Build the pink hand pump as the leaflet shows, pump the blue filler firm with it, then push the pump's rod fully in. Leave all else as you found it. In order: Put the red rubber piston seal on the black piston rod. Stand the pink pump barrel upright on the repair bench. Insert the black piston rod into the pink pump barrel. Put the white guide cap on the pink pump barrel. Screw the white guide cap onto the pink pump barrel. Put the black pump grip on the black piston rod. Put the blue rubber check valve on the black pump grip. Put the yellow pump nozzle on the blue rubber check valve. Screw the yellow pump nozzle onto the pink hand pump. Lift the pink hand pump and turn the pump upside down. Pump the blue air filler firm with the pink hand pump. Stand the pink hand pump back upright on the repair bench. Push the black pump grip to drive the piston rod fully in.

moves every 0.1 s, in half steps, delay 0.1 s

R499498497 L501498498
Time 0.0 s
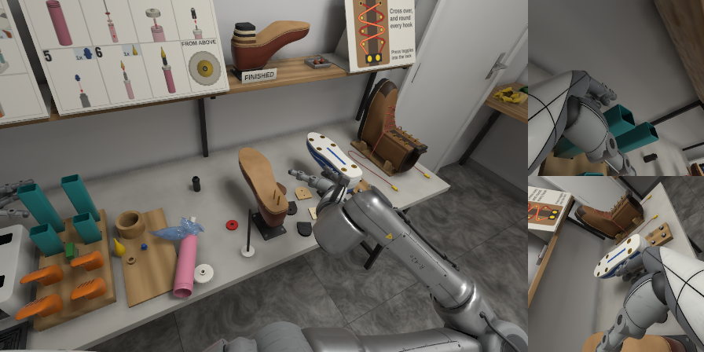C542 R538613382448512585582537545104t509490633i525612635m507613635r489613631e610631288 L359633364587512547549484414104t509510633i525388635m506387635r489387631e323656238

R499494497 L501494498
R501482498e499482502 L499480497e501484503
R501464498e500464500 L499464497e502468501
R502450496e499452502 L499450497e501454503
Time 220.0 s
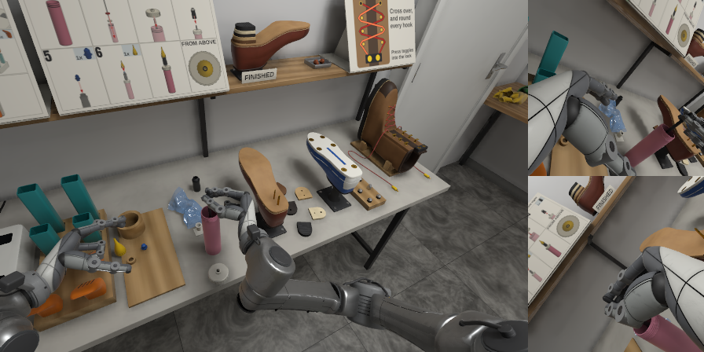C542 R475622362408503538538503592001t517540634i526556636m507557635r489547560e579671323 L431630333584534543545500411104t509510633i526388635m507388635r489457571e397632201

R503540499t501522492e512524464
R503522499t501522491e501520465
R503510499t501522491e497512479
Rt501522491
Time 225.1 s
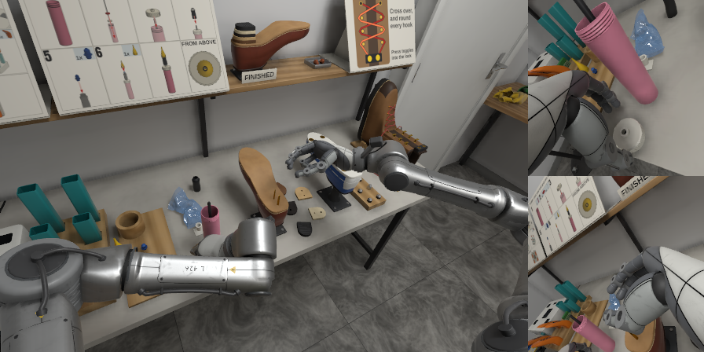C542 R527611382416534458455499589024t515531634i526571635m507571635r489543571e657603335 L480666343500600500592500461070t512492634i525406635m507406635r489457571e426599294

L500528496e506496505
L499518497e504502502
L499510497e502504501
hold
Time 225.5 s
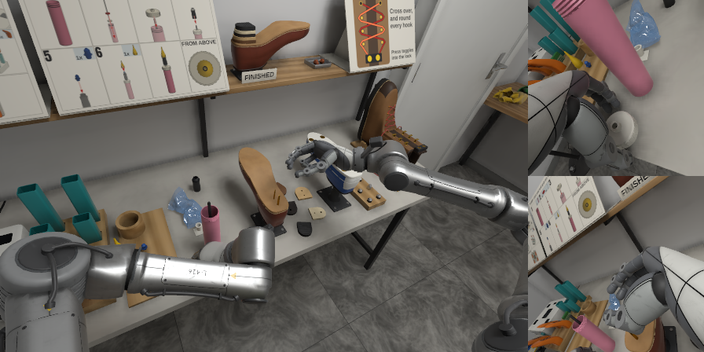C542 R527611382416534458455499589024t515531634i526571635m507571635r489543571e657603335 L480672342500600500592500461070t512492634i525406635m507406635r489457571e428597295

hold
hold
Lt500498500i500503500m500502500
Lt501495500i500506500m500505500
Lt501495500m500505500
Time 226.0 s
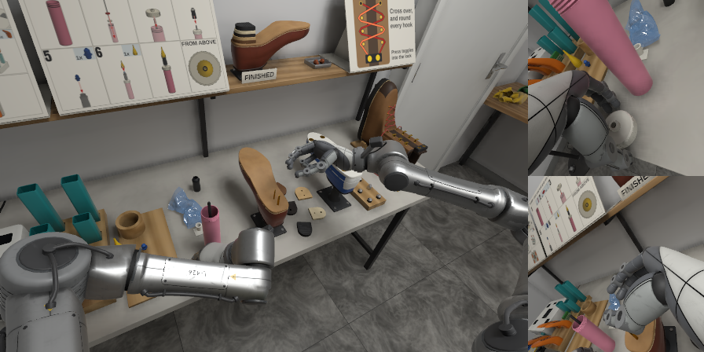C542 R527611382416534458455499589024t515531634i526571635m507571635r489543571e657603335 L480673342500600500592500461069t512492634i525407635m507407635r489457571e428597295

Lt501495500i500505500m500505500
Lt501496500i500505500m500505500
Lt501496500i500505500m500505500
Lt501496500i500505500m500505500
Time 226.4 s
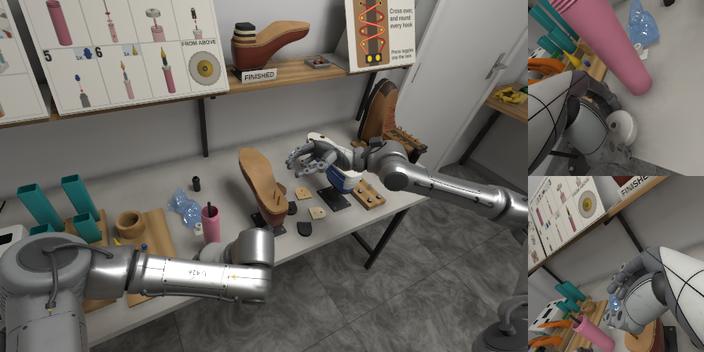C542 R527611382416534458455499589024t515531634i526571635m507571635r489543571e657603335 L480673342500600500592500461056t513486634i525414635m507413635r489457571e428597295

Lt501496500i500505500m500505500
Lt500501500m500501500
Lt500495500i500501500m500502499
Lt501484498i499505499m500506498r500499497
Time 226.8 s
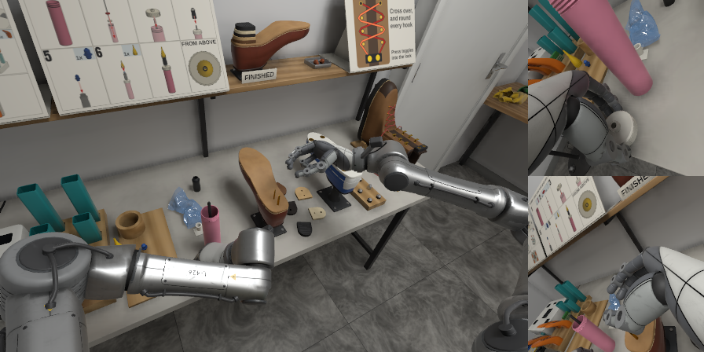C542 R527611382416534458455499589024t515531634i526571635m507571635r489543571e657603335 L480673342500600500592500461051t513485634i526419635m507417636r489457571e428597295

Lt502474495i499509498m500511497r500500497
Lt502474495i499512498m500512497r500500497
Lt502474495i499514498m500514497r500500497
Lt502474495r500500497
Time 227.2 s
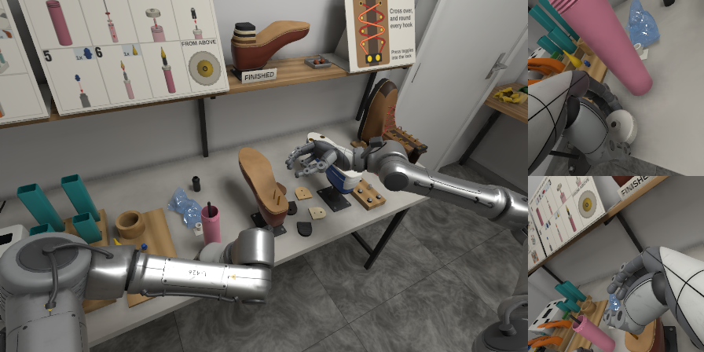C542 R527611382416534458455499589024t515531634i526571635m507571635r489543571e657603335 L480673342500600500592500461047t513482634i526418635m507417635r489457568e428597295

Lt502474495r500500497
Lt502474494r500499497
Lt502474494r500499497
Rt499496502i500506502m500503501r500500501 Lt502474494r500499497
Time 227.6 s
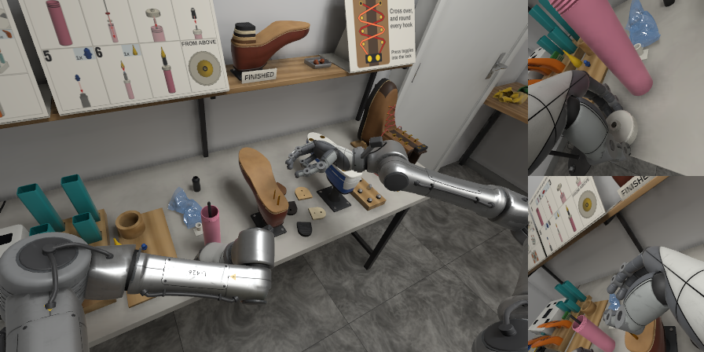C542 R527611382416534458455499589024t515531634i526571635m507571635r489543571e657603335 L480673342500600500592500461047t513482634i526419635m507418635r489456564e428597295

Rt497483503i500519503m500513502r500498514 Lt502474494r500499497
Rt495471501i499529501m500528502r498511542 Lt502474494
Rt495467498i499533498m500532501r498542557 Lt502474494r500499499
Rt496474496i499523496r498568543 Lt502474494r500499499
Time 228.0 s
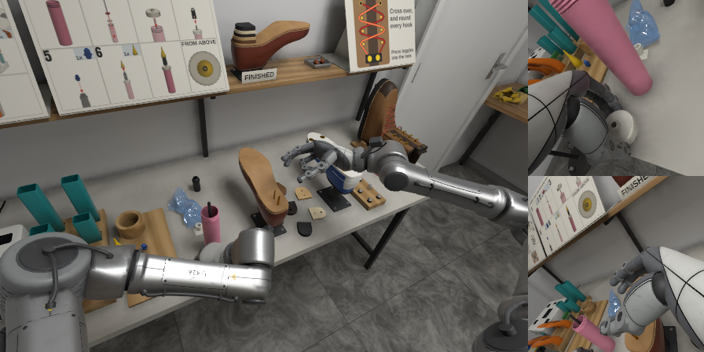C542 R527611382416534458455499589078t511504636i525600638m507596638r488553614e657603335 L480673342500600500592500461047t513482634i526419635m507418636r489455561e428597295

Rt498486497m499516497r500559518 Lt502474494
Rr502527502 Lt502474494
Rr502511498 Lt502474494
Rm500502500r501504499 Lt502474494
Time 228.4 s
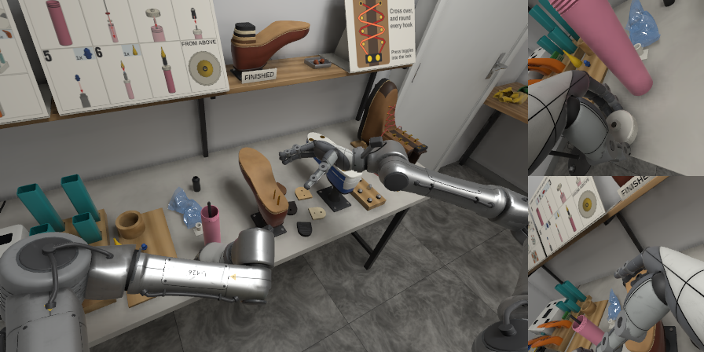C542 R527611382416534458455499589103t509490633i525607636m506612635r488609632e657603335 L480673342500600500592500461047t513482634i526419635m507418636r489454560e428597295

L499494497t502474494
R497496496t501504501i500503499m500497500r500498500 L499486497t502474494
R488492492504496497500t501508501i500500499m500493500r500494500 L498468495t502474494
R475486488508492493500t502511501i500496499m500490500r500491500 L495452491t502474494e491464496
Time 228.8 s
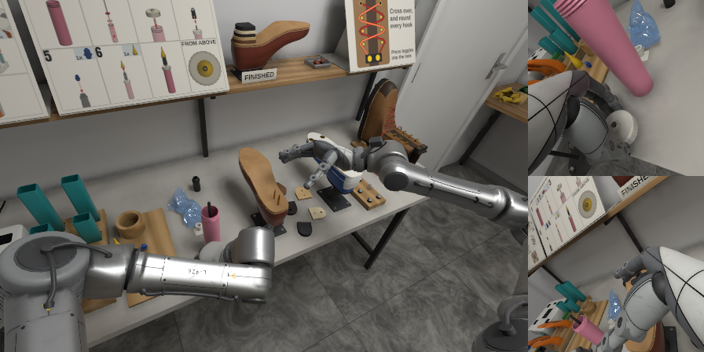C542 R527611382416534457454499589101t509492633i525607636m506611635r489611631e657603335 L480671342500600500592500461047t513482634i526419635m507418636r489454560e428597295

R454474481515486487500t502511500i500494499m500490500r500490500 L492430483498502499500t502474494e489420495
R434464471523480484500t502510500m500489500r500489500 L489412477496504498500t502474494e490398489
R422466459525484483500t501509500i500495499m500489500r500489500 L489398473t502474494e489384482
R422478450524494487500t501504500i500493500m500495500r500495500e438516544 L489392477t502474494e491390476
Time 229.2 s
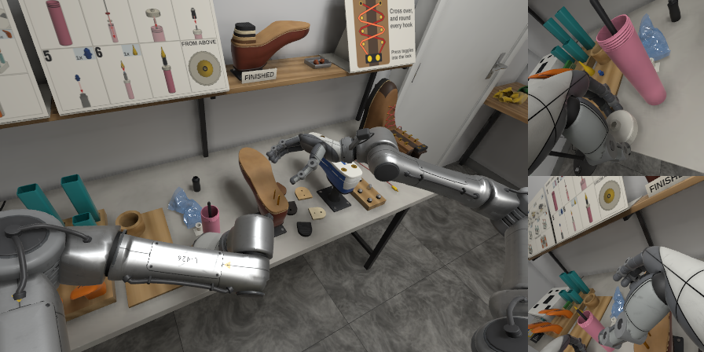C542 R517607378425547453444494583077t511506634i524600636m506598635r489598631e650603342 L479656339501600499592499460047t513482634i526419635m507418636r489454560e425583293

R438500440519510498500t500503500i500496500m500496500r500496500e450568521 L494394495499496502500t502474494e508394482
R456524433514526509500i500496500e455630497 L500402513501492503500t502474494e527402489
R467538429509538519500t499500500i501500500m500499500e442684473 L509402537505484504500t502474494e547404500
R469546424505546527500t500507500i500496500m500498500 L513402552508480506500t502474494e564408505
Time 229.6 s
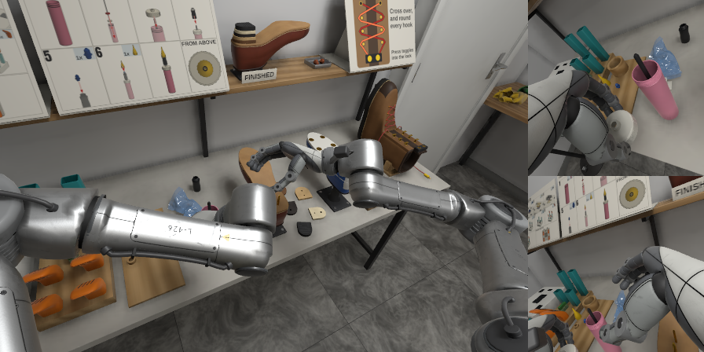C542 R505608367422553468453483587067t512510634i524594636m506592635r489593631e640615347 L478635340500600500593500463047t513482634i526419635m507418636r489454560e427561289

R469552419504550529500t500501500i500499500m500499500 L507414565506480505500t502474494e559436510
R467552419503552528500t500503500i500499500 L497430569504482502500t502474494e552456511
R465558428498550528500t500497500i500499500 L481456564501486498500t502474494e540468508
R465568442496548527500m500501500 L473476558497492496500t502474494e527486508
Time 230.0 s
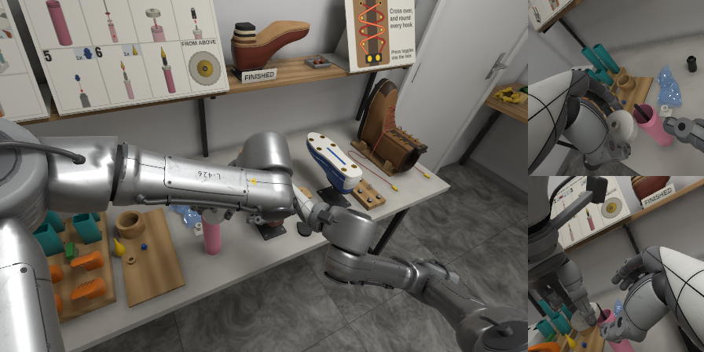C542 R498618353407536500491475596063t512512634i525593636m506591635r489592631e618659332 L478619354497600503597503477047t513482634i526419635m507418636r489454560e438546291

R468582470490544526500 L475494544495498496500t502474494
R470596497481540526500e432580338 L480504528497502496500t502474494i498514497
R474600519477534525500e457546379 L487506514t502474494
R478594529479528521500e475522426 L492502503t502474494
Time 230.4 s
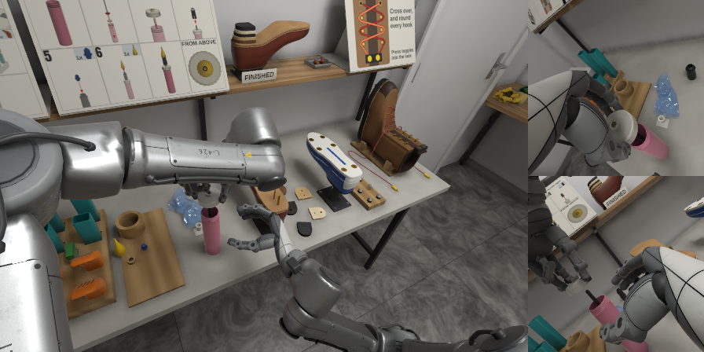C542 R492634350406520528525486596065t512510634i525592636m506592635r489592631e598684298 L474618362500600500598500478047t513482634i526419635m507418636r489454560e441545292

R484572525483520517500e489506475 L498500499500500500500t502474494
R490546517489512510500e495502496 Lt502474494
R497522507494506504500e496500500 Lt502474494
R499506502497502501500 Lt502474494
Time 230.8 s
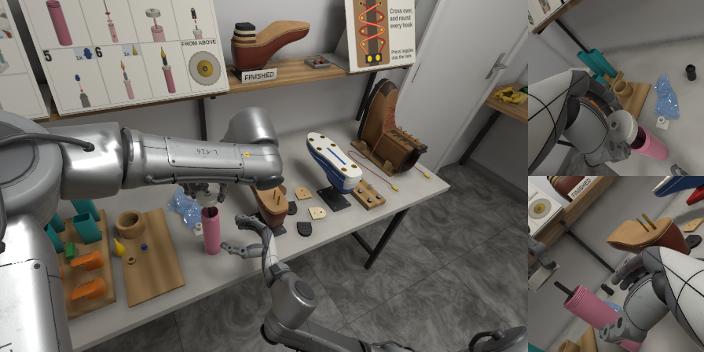C542 R489647356408514538538499592065t512510634i525592636m506592635r489592631e595687289 L473618362500600500598500478047t513482634i526419635m507418636r489454560e441545292

Lt502474494
Lt502474494
Lt502474494
Lt502474494
R501498498 Lt502474494
R503498499 L501498498t502474494
Lt502474494
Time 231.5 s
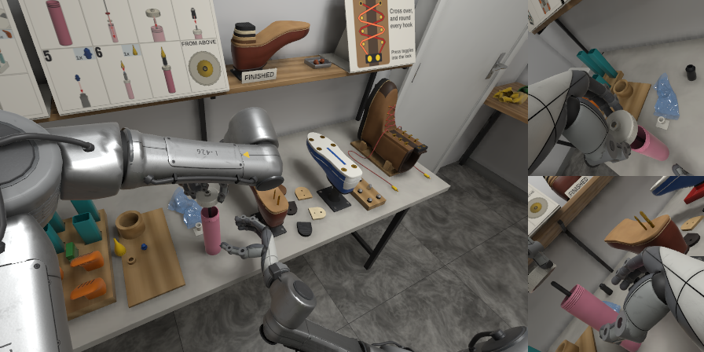C542 R489648356409514538538500592065t512510634i525592636m506592635r489592631e595687289 L473618362500600500598500478047t513482634i526419635m507418636r489454560e441545292

Lt502474494
Lt502474494
L501498498t502474494
R498498499 Lt502472494i498515497m499514496
R493500501 L502502496t502471494m499515496
R484500506 L502506496t502471494
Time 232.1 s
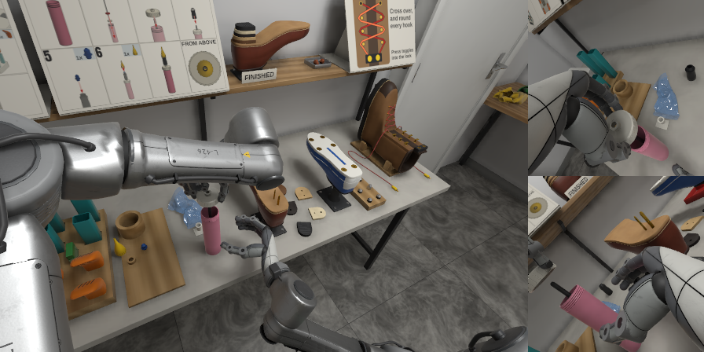C542 R489648356409514538538500592065t512510634i525592636m506592635r489592631e595687289 L474618363500600500598500478047t513482634i526419635m507418636r489454560e441545292

R473502511 L501512498t502471493
R462504515499502502500 L500518500502500501500t502471493m500514496
R457506515e460496519 L501522498t502471493
R457504515e463494522 L502522496t502471493
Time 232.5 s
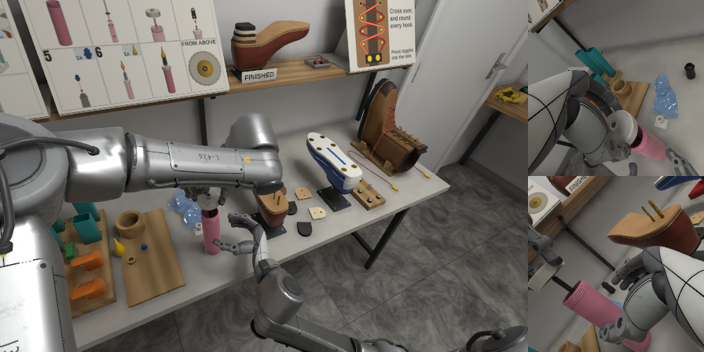C542 R483649359409513539539500592065t512510634i525592636m506592635r489592631e589687290 L474622363500600500598500478047t513482634i525419635m506418636r489454560e441547293

R463504514 L501522498t502471493
R471502511 L501522498t502471493
R482502505 L501522498t502471493
R491498500 L502520496t502471493
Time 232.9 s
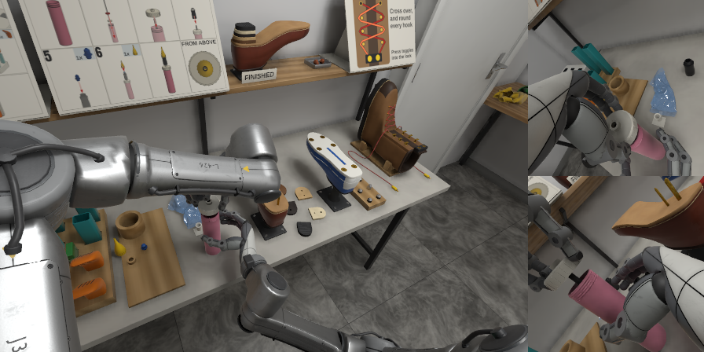C542 R475650362409513539539500592065t512510634i525592636m506592635r489592631e583686293 L474627363500600501598500478047t513482634i525419635m506418636r489454560e441549294

R498498499 L502518496t502471493
L501516498t502471493
L499512497t502471493
L499508497t502471493
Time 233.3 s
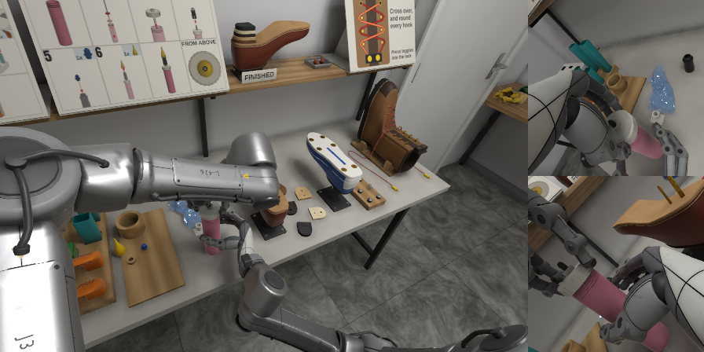C542 R475650362409513539539500592065t512510634i525592636m506592635r489592631e582685294 L474631363500600500598500478047t513482634i525419635m506418636r489454560e441552295

L501506498t502471493
Lt501471493
Lt501471493
Rt500501500m500499500r500499500 Lt501471493
Rt501504500i500496500m500496500r500495500 Lt501471493
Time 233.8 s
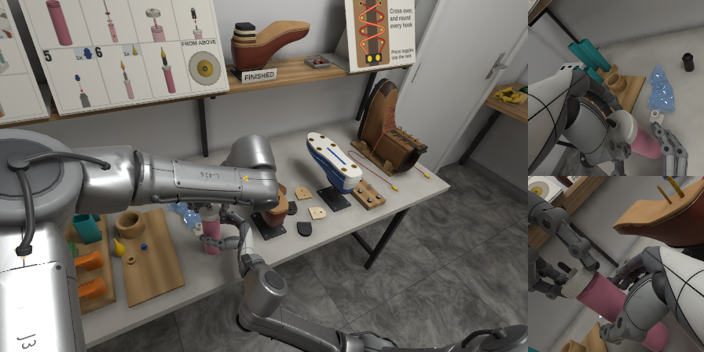C542 R475650362409513539539500592065t512510634i525592636m506592635r489592631e582685294 L474632363500600501598500478047t513482634i525419635m506418635r489454560e441553296

Rm500495500 Lt501471493
Rt501504500i500496500m500495500r500495500 Lt501471493
Rt501504500i500495500m500495500r500495500 Lt501471493
Rt501504500i500495500m500495500r500495500 Lt501471493
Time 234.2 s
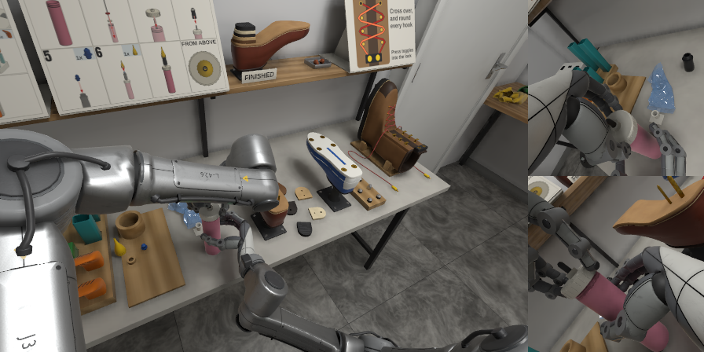C542 R475650362409513539539500592056t513515634i525587636m506587635r489587631e582685294 L474632363500600501598500478047t513482634i525419635m506418635r489454560e441553296

Rt501504500i500495500m500495500r500495500 Lt501471493
Rt501504500i500494500m500495500r500495500 Lt501471493
Rt500499500i500494500m500495500r500495500 Lt501471493
Ri500494500m500495500r500495500 Lt501471493
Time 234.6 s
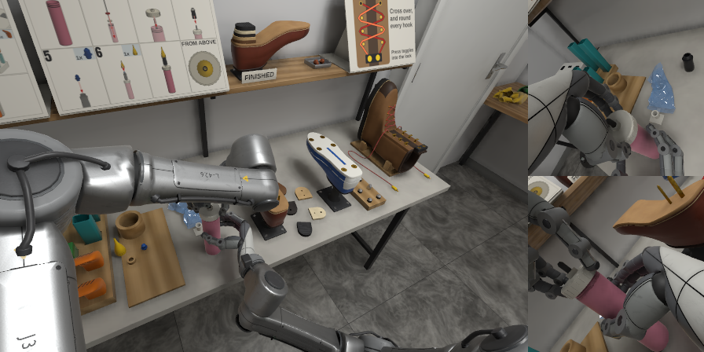C542 R475650362409513539539500592045t513518634i525579636m506579635r489580631e582685294 L474632363500600501598500478047t513482634i525419635m506418635r489454560e441553296

Ri500494500m500495500r500495500 Lt501471493
Ri500494500m500495500r500495500 Lt501471493
Rt501509499i500495499m500498499r500498500 Lt501471493
R499498497t502521497i499490497m500496498r500497499 Lt501471493
Rt503531493i498485495m500494497r500495499 Lt500471493
Rt502529493m500493497 Lt500471493i499515497
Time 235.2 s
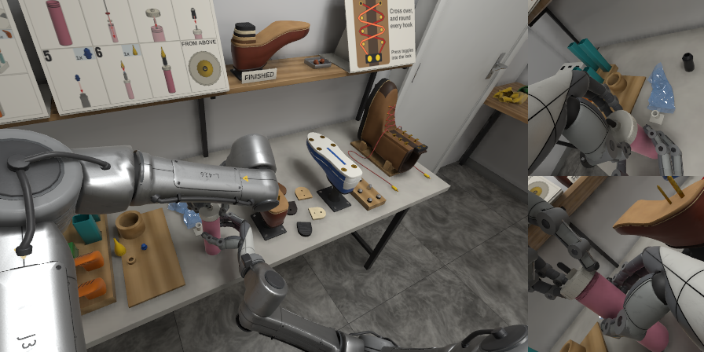C542 R475650362409513539539500592041t513519634i525575636m506576635r489576632e582685294 L474632363500600501598500478047t513482634i525419635m506418635r489454560e441553296

Rt502530493i499482495m500491498r500495499 Lt500471493
Rt502529493r500494498 Lt500471493
Rt502529493 Lt500471493
Rt502530492i498483495 Lt500471493
Rt502530492r500495499 L501500498500518500500t500471493
Rt502530492 L502502496500542500500t500471493e473496483
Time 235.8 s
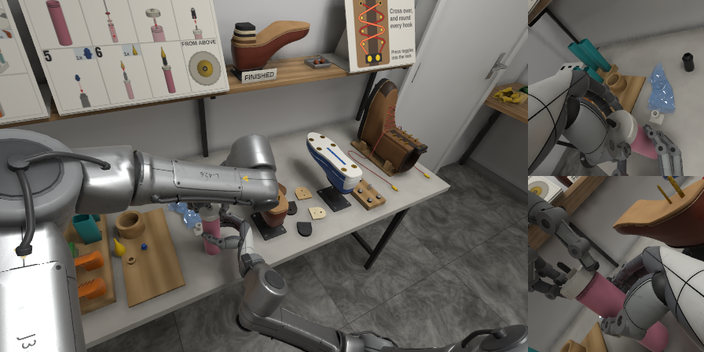C542 R475650362409514539539500592040t513519634i525575635m506575635r489576631e582685294 L474632363500600501598500478047t513482634i526419635m506418635r489454560e441553296

Rt502530492 L500502496500570500500t500471493
Rt502530492m500491497 L500502496500594500500t500471493m500514496
Rt502530493 L500502496500610500500t500471493e413512440
Rt502530493 L498502495501614498500t500471493
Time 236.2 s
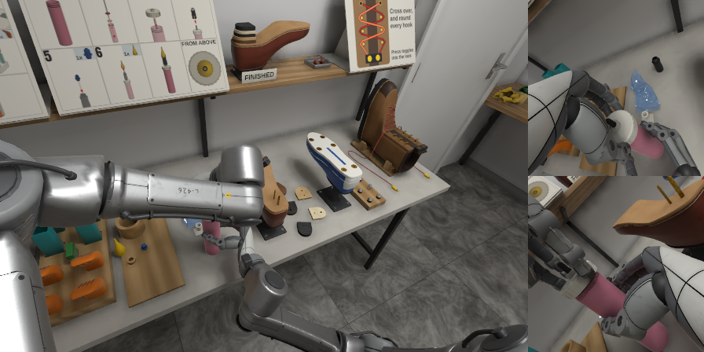C542 R475650362409513539539500592040t513519634i525575635m506576635r489576631e582685294 L474632363499600500578501438047t513482634i526419635m507418635r489454560e431552289

Rt502530492 L499502493499614497500t500471493e418520431
Rt502530492 L498502495499612497500t500471493
Rt502530492 L500502496501606498500t500471493e453508449
Rt502530492 L500502496501596498500t500471493e478486466
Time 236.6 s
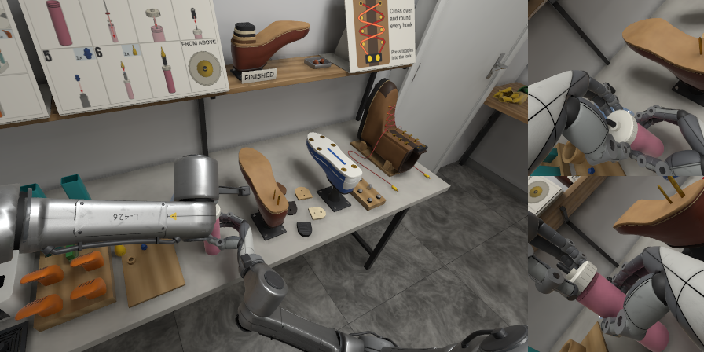C542 R475650362409514539539500592040t513519634i525574635m506575635r489576631e582685294 L474632362499600499509499400047t513482634i526419635m507418635r489454560e416555276

Rt502530493 L497502496499588497500t500471493
Rt502531493m500492498 L498502499499578497500t500471493
Rt502531492 L497502501501570498500t500471493e497520507
Rt502531492 L500502500500570500500t500471493e475582515
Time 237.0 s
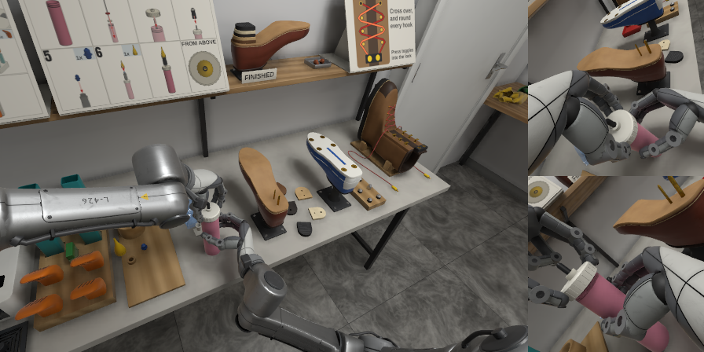C542 R474650362409513539539500592040t513518634i525574635m506575635r489576631e581685294 L473632362499600500448499415047t513482634i526419635m507418635r489454560e414550272

Rt502531492 L498502499500584500500t500471493e472626527
Rt502531492 L497502496498600499500t500471493
Rt502531492 L499502497498608499500t500471493
Rt502531492 L503502499498610499500t500471493
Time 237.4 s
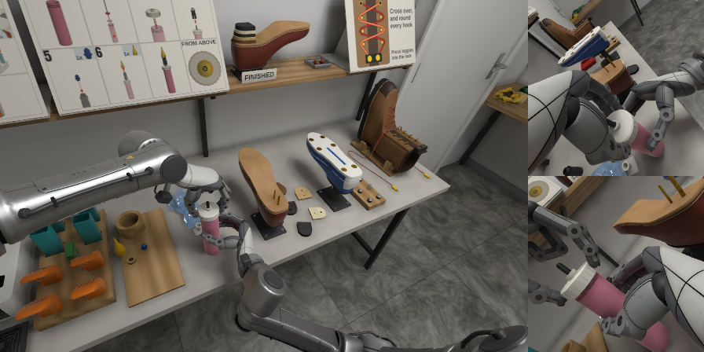C542 R474650362409514539539500592040t513519634i525574635m507575635r489576631e581686294 L473632362499600501406500467047t513482634i526419635m507418635r489454560e412574280

Rt502531492 L502502501497598501500t500471493e568546576
Rt502531492 L500502500497578501500t500471493
Rt502531492 L501500498497546501500t500471493
Rt502531492 L501500498499518502500t500471493
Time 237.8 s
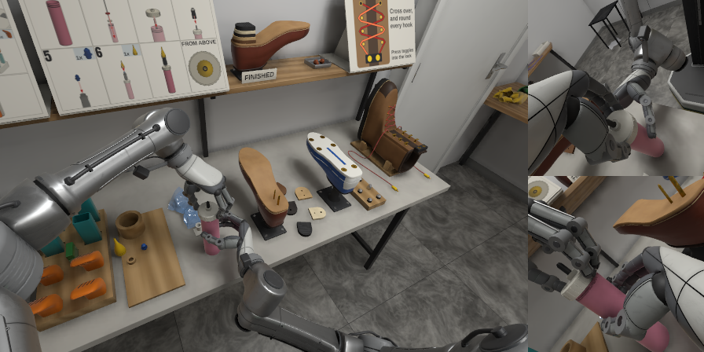C542 R474650362409514539539501592040t513519634i525574635m507575635r489576631e581685293 L473632362501600501403500525047t513482634i526419635m507418635r489454560e421580290

Rt502531492 Lt500471493
Rt502531492 L499500497499502502500t500471493
Rt502531492 Lt500471493
Rt502531492 L500500500t500471493
